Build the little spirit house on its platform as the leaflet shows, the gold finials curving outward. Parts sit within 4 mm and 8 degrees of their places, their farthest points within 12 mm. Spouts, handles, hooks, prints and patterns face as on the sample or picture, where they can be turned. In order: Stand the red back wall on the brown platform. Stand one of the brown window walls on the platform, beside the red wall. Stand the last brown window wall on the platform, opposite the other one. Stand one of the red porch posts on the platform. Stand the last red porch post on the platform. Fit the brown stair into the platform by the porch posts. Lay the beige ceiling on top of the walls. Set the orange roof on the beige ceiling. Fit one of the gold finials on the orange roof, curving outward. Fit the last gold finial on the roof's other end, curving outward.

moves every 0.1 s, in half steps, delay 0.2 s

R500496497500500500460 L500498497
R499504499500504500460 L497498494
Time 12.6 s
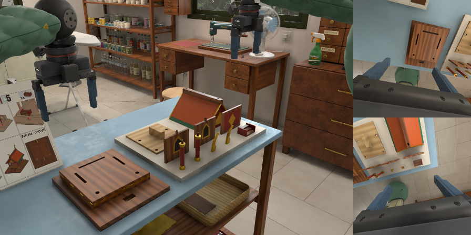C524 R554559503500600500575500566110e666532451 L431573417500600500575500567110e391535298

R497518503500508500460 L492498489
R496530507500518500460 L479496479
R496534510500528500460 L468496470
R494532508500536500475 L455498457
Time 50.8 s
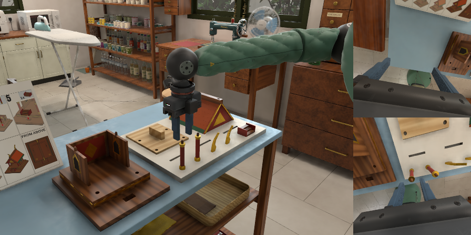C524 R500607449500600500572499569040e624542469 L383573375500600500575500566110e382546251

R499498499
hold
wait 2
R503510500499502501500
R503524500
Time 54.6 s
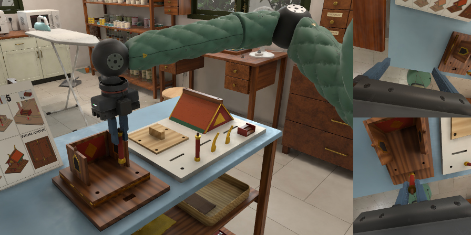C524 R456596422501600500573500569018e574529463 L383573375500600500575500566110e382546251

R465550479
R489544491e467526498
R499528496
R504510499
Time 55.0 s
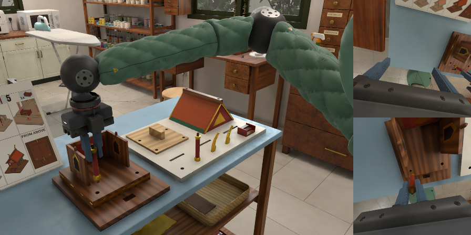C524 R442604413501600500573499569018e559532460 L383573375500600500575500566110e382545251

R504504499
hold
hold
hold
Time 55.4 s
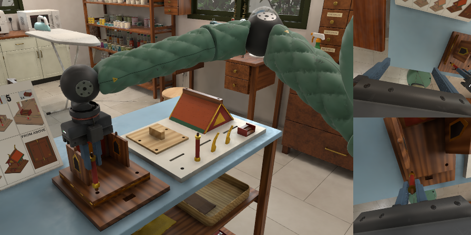C524 R442609413501600500573500569018e558534460 L383573375500600500575500566110e382545251

hold
R504496501
hold
R504496501
hold
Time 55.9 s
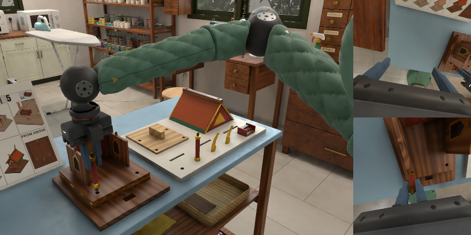C524 R442609413501600500573500569018e558534460 L383573375500600500575500567110e382545251

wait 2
R501502499501500501500
R501506499
R503512497
R503512500
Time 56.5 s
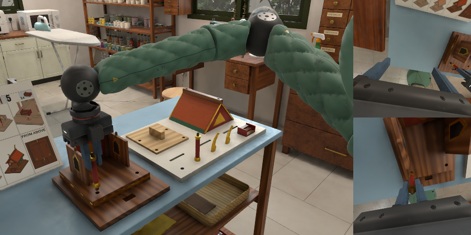C524 R442609413501600500573500569018e558534460 L383573375500600500575500566110e382545251

R503514500
R503514500
R501514499
R503518500
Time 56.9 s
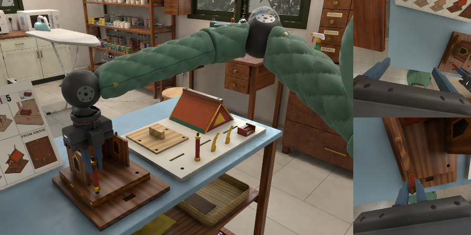C524 R442612413500600500573500569018e557535460 L383573375500600500575500567110e382545251

R503518500
R503518500
hold
hold
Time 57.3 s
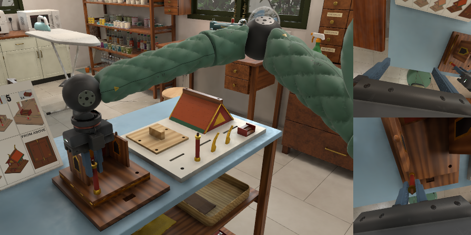C524 R442614413500600500573500569018e557537461 L383573374500600500575500567110e382545251

R503506500
R503500500500500500518
hold
hold
hold
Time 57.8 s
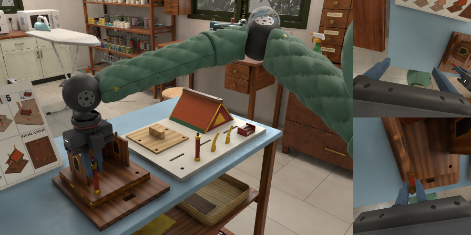C524 R442614413500600500573500569019e557537461 L383573375500600500575500567110e382546251

R504490499
R504480499
R503464500e493488493
R503440500
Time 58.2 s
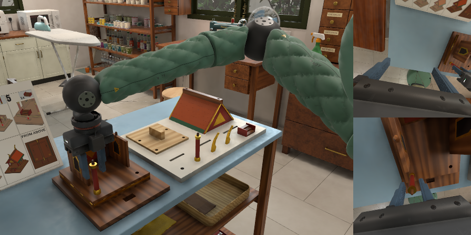C524 R442615413500600500573500569036e557537461 L383573375500600500575500566110e382545251

R504424501
R517428509
R535444521
R562462540e558494516
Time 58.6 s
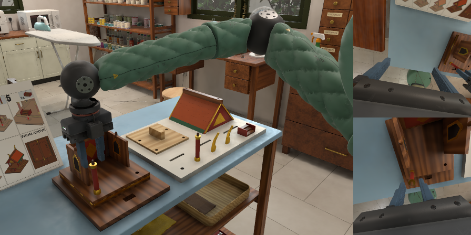C524 R442604413500600500573500569036e559532459 L383573375500600500575500566110e382545251

R586470556e582500523
R597476564e596506526
R600482564500500500504e597516525
R600488564e600520522
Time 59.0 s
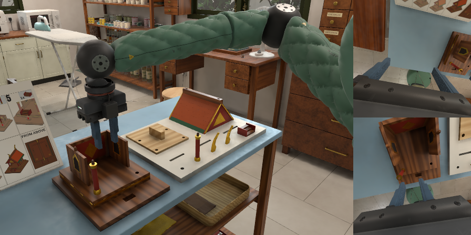C524 R450596419500600500573500569036e572528462 L383573375500600500575500566110e382545251

R600490564e599522518
R601492566e602524515
R601496566e602528512
R603502567e600532508
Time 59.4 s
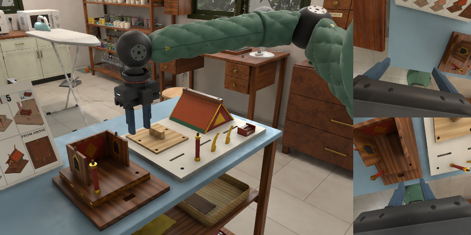C524 R473593434500600500573500569040e595531467 L383573375500600500575500567110e382546251

R601506566e596534503
R597514564e593536501
R594522561e588540498
R586538556e576544498
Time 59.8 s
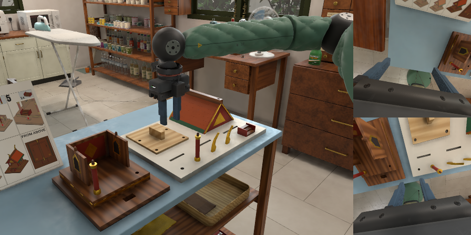C524 R493593448500600500573500569040e618536468 L383573375500600500575500566110e382546251

R568550543e555542499
R542550526
R520540511
R504522501
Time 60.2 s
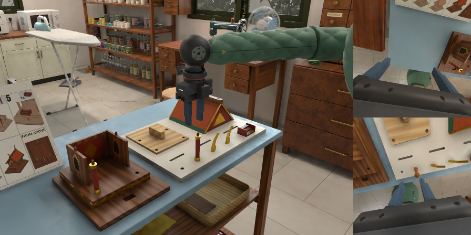C524 R509599458500600500573500569040e636544467 L384573375500600500575500567110e382546251

R501506499
hold
hold
hold
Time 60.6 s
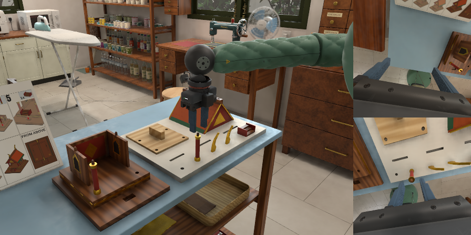C524 R512607461500600500573500569040e639547468 L383573375500600500575500566110e382546251

hold
R499498499
R497498497
hold
hold
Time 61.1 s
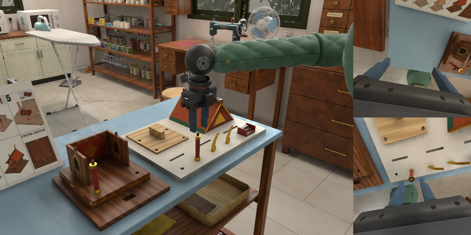C524 R512607461500600500573500569040e639547468 L384573375500600500575500566110e382546251

R501496499
hold
R501504499
R501516499497498500500
R503532500
R503550500
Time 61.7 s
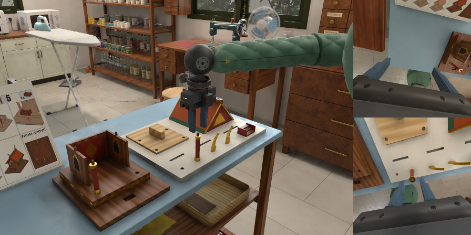C524 R512607461500600500573500569040e638547468 L384573375500600500575500566110e382546251

R501554499e486520508
R501542499e486510506
R501520499
R503508497
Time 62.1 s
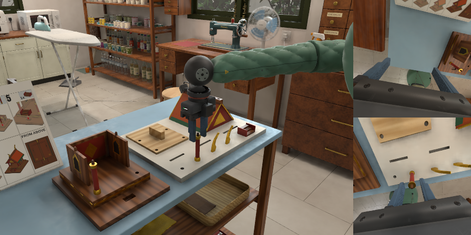C524 R512616461500600499572501569040e638551469 L384573375500600500575500567110e382546251

hold
hold
R500496500500500500460
hold
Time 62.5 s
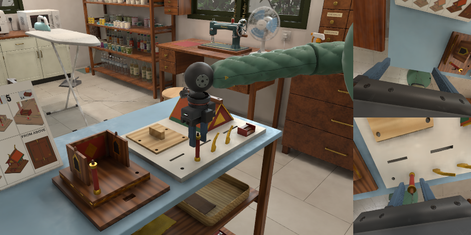C524 R512620461500600499572501569040e638552469 L384573375500600500575500566110e382546251

hold
hold
hold
hold
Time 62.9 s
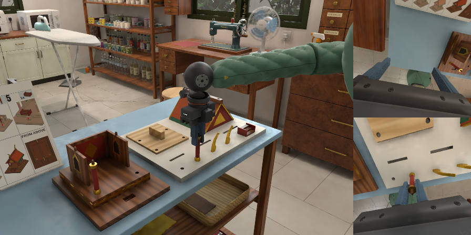C524 R512620461500600499572501569018e638552469 L384573375500600500575500566110e382546251

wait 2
R501488499
R500476497
R499456496
R493442493
R473428484
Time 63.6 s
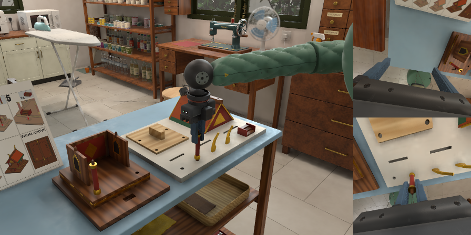C524 R512617461500600499572501569018e638551469 L384573375500600500575500566110e382546251

R451428473e438460505
R427436460e412454508
R414452453e398458508
R408464447e391466506
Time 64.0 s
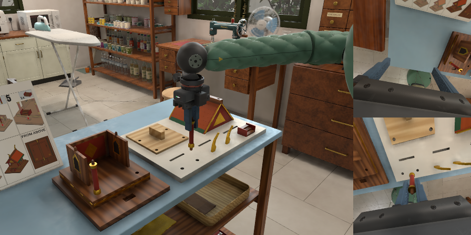C524 R505603457500600499572501569018e633545469 L384573375500600500575500567110e382546251

R406472447500500500500e385472504
R404482446e383478501
R403492447e383484498
R410508451e390494497
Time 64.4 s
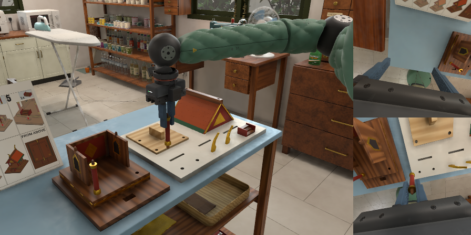C524 R486597447501600499572500569018e613537469 L383573375500600500575500566110e382546251

R422524456e401506497
R448542470e426518500
R472552483
R492544494
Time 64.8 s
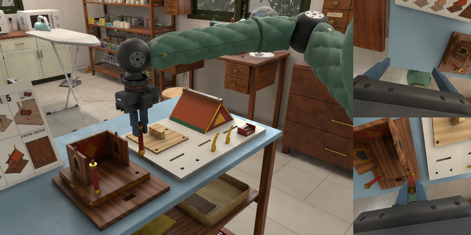C524 R468600437501600499572500569018e592534468 L383573375500600500575500566110e382546251

R500530497
R501512499
hold
hold
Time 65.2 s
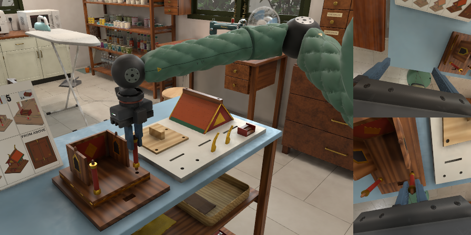C524 R466609436501600499572500569018e587538469 L384573375500600500575500566110e382546251

hold
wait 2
R504498501
R507498501
hold
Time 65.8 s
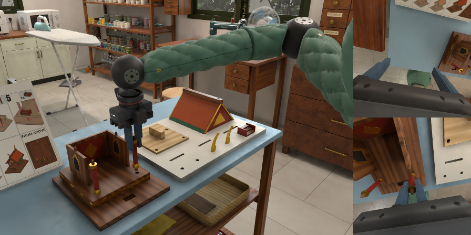C524 R465609436501600499572500569018e587538469 L383573375500600500575500567110e382546251

hold
hold
R500500500
R500506500
R501512499
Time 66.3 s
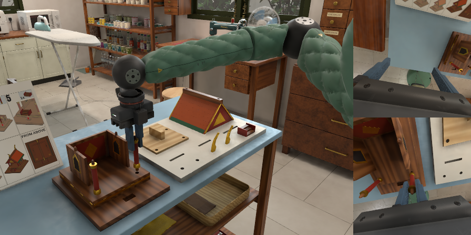C524 R466609436501600499572500569018e587538469 L383573375500600500575500566110e382546251

R503514497
R501514499
R503514500
R503516500
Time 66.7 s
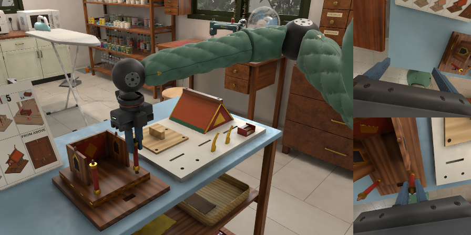C524 R466611436501600499572500569018e587539469 L383573375500600500575500567110e382546251

R503518500
R503518500499500499500e484510501
R503516500
R503512500
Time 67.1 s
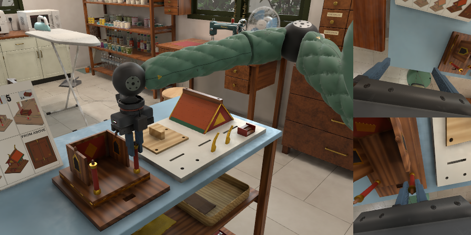C524 R466614436501600499572500569018e586541469 L383573374500600500575500566110e382546251

hold
hold
R503506500
R503500500500500500518
R503498500
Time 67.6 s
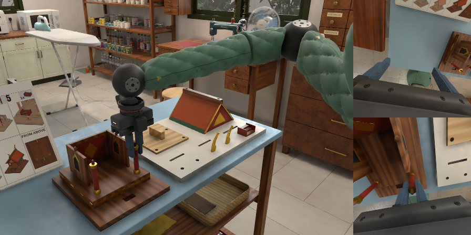C524 R466614436501600499572500569018e586540469 L383573375500600500575500566110e382546251

hold
hold
R501494499
R501482499
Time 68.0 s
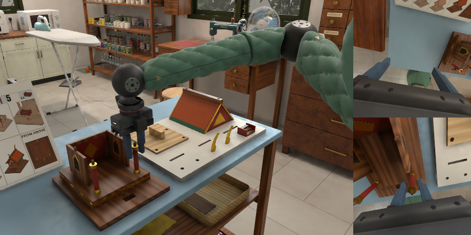C524 R465614436501600499572500569036e586540469 L383573375500600500575500566110e382546251

R503466500
R510446504
R520434511
R541434527e541484499
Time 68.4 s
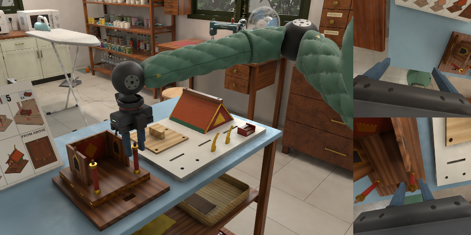C524 R465611436501600499572500569036e586539469 L383573375500600500575500566110e382545251

R562446543e562488500
R582464557e581504505
R590476563e588516506
R594490567e590524506
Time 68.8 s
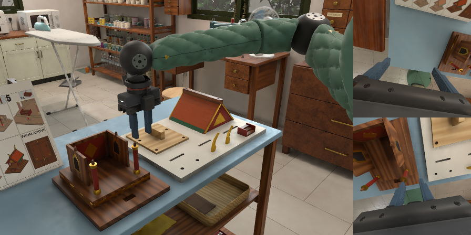C524 R472599441501600499572500569036e596535468 L383573375500600500575500566110e382546251

R594496567e589526502
R594502567e589528499
R596506566e588534498
R596510566e585536495
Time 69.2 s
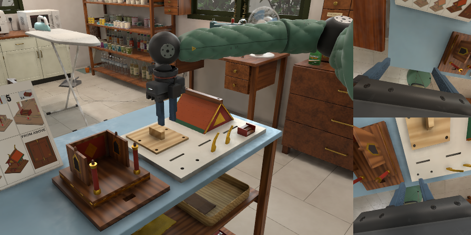C524 R488597453501600499572500569036e616538469 L383573375500600500575500567110e382546251

R593514566501500501540e579538492
R594516567501500501540e581536488
R593516566501500499539e572536488
R594518564501500499500e569536485
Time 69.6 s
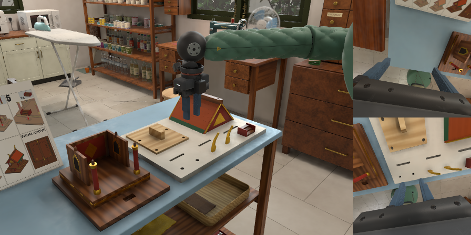C524 R509599468500600499572501569039e636545468 L384573375500600500575500567110e382546251

R592520564e565536483
R592520564e565534481
R589522561e560534481
R590526563e554534481
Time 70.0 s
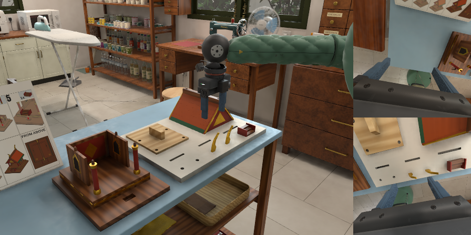C524 R528603482500600499572500569078e654552464 L384573375500600500575500566110e382546251

R587530563e547536482
R585534560e545532480
R583542558e544528479
R575548550
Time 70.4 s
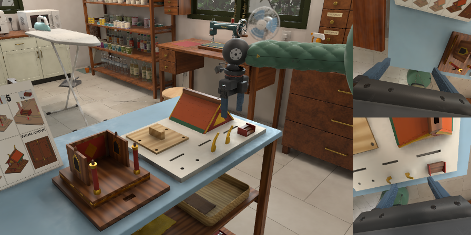C524 R546609496500600499572500569078e667560459 L384573375500600500575500567110e382546251

R562556543
R538550524
R517536511
R504516501
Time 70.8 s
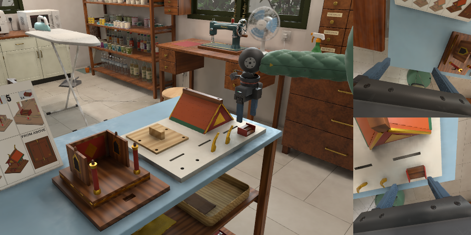C524 R562620507500600499572501569078e677566454 L384573375500600500575500567110e382546251

hold
hold
R500496497
hold
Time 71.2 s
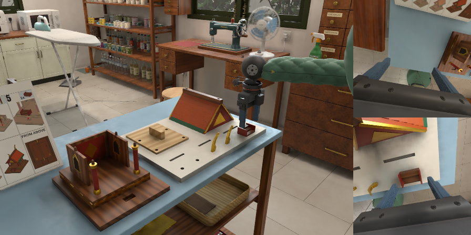C524 R564625509500600499572500569078e678568453 L384573375500600500575500567110e382546251

R499496496
R497496494
R497496494
hold
hold
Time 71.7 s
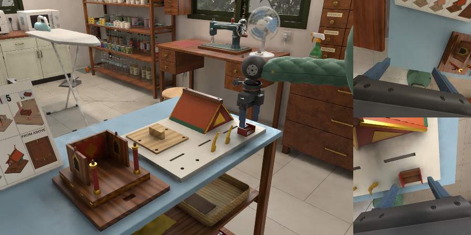C524 R564625508500600499572500569078e678568453 L384573375500600500575500566110e382546251

R499504499
R499514499501500501500
R500528497
R500534497
R500530497
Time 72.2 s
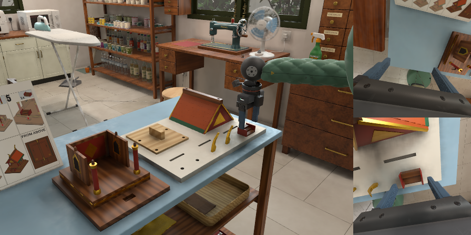C524 R564627508500600500572500569078e678568453 L384573375500600500575500567110e382546251

R499520496
R500508497
hold
hold
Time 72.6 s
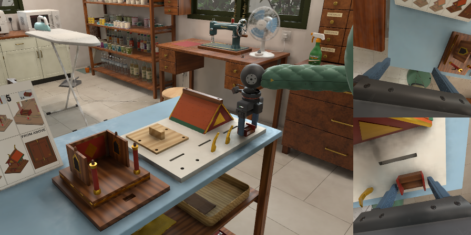C524 R564633508500600500572500569078e678570454 L384573375500600500575500566110e382546251

R500496497500500500460
R500496497500500500460
R500496497500500500460
R500496497500500500460
R500496497500500500490
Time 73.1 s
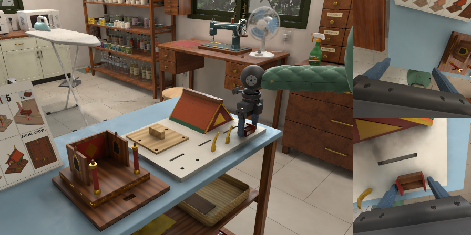C524 R564634508500600500572500569070e678570454 L384573375500600500575500566110e382546251

R500496497500500500490
R500496497500500500490
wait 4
R499486499
R499474499
R499452496
R494432491e489480506
